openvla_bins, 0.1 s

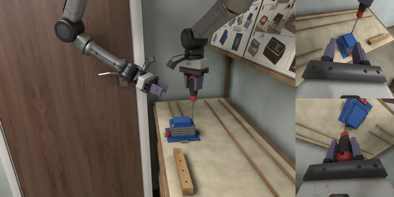R 172 -49 851, 6 94 34, -64 -23 73, 33. L 63 -39 978, 84 45 -30, -47 33 -82, 45. Base. Camera 489, -5 -94 -34

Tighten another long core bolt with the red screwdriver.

128 129 128 130 147 135 0 128 128 128 128 128 128 123 128 128 128
